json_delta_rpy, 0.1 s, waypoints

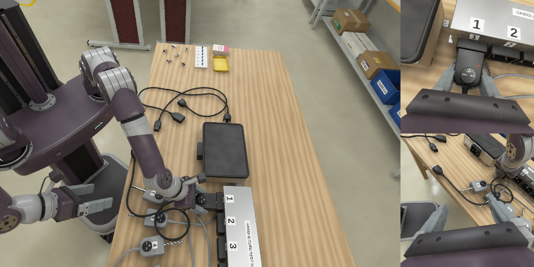R 383 -116 121, 24 75 -62, 93 0 37, 94. L 629 90 30, 51 37 -78, 59 -81 -1, 54. Camera 742 -181 799, -30 52 -80, 81 58 8

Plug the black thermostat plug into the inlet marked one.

{"right": {"position": {"x": 2.0, "y": 1.5, "z": -0.4}, "rotation": {"roll": -0.1, "pitch": 0.1, "yaw": 0.0}}, "left": {"position": {"x": 16.9, "y": 12.0, "z": -0.8}, "rotation": {"roll": 0.6, "pitch": -0.8, "yaw": -0.2}, "grip": 0.47}}
